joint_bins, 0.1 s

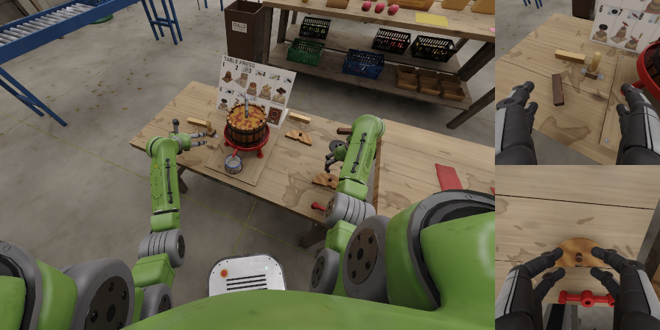R joints 32 -4 67 40 47 -130 129, 469 -443 91, -1 1 -100, -41 -91 0, 42, tips 18 -29 146, 18 29 147, -18 28 147, -18 -29 147. L joints 5 -8 46 69 31 -69 93, 681 202 139, 76 -12 -64, -16 -99 0, 126, tips 18 74 146, 18 -74 146, -18 -73 147, -18 74 147. Torso joints 658. Base. Camera 103 -9 771, 53 -6 -84, -11 -99 0

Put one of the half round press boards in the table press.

129 127 128 129 128 130 129 85 128 128 128 128 128 128 128 128 128 128 128 128 128 128 128 128 128 128 128 255 128 128 128 128 128 128 128 128 128 128 128 128 128 128 128 128
